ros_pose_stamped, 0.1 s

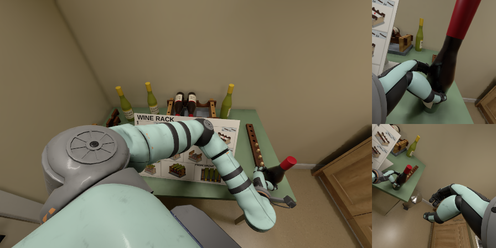R 344 -258 351, 0 0 -100, 92 38 0, 26, tips 12 20 105, 20 59 105, 6 59 105. L 439 -48 92, 71 -46 -53, -55 -84 0, 52, tips 11 -10 104, 20 -73 105, 5 -74 105. Base. Head 42 46. Camera 65 52 639, 50 46 -73, 67 -75 -2
right_pose: {position: {x: 0.3442, y: -0.2580, z: 0.3515}, orientation: {x: -0.556, y: -0.831, z: 0.001, w: 0.000}}
right_gripper: {position: 0.0259}
right_thumb: {thumb_x: 0.0125, thumb_y: 0.0201, thumb_z: 0.1048}
right_index: {index_x: 0.0200, index_y: 0.0587, index_z: 0.1049}
right_middle: {middle_x: 0.0055, middle_y: 0.0586, middle_z: 0.1052}
left_pose: {position: {x: 0.4392, y: -0.0475, z: 0.0916}, orientation: {x: 0.839, y: -0.249, z: 0.464, w: 0.139}}
left_gripper: {position: 0.0517}
left_thumb: {thumb_x: 0.0112, thumb_y: -0.0096, thumb_z: 0.1045}
left_index: {index_x: 0.0201, index_y: -0.0735, index_z: 0.1054}
left_middle: {middle_x: 0.0051, middle_y: -0.0742, middle_z: 0.1050}
base: {forward: 0.0000, left: 0.0000, turn_left: 0.000}
head: {pan: 0.728, tilt: 0.800}

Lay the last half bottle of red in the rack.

right_pose: {position: {x: 0.3439, y: -0.2579, z: 0.3517}, orientation: {x: -0.556, y: -0.831, z: 0.001, w: 0.000}}
right_gripper: {position: 0.0263}
right_thumb: {thumb_x: 0.0125, thumb_y: 0.0196, thumb_z: 0.1048}
right_middle: {middle_x: 0.0055, middle_y: 0.0591, middle_z: 0.1051}
left_pose: {position: {x: 0.4450, y: -0.0457, z: 0.1168}, orientation: {x: 0.837, y: -0.267, z: 0.464, w: 0.116}}
left_gripper: {position: 0.0367}
left_thumb: {thumb_x: 0.0147, thumb_y: -0.0393, thumb_z: 0.0976}
left_index: {index_x: 0.0191, index_y: -0.0570, index_z: 0.1034}
left_middle: {middle_x: 0.0052, middle_y: -0.0574, middle_z: 0.1021}
head: {pan: 0.727, tilt: 0.800}
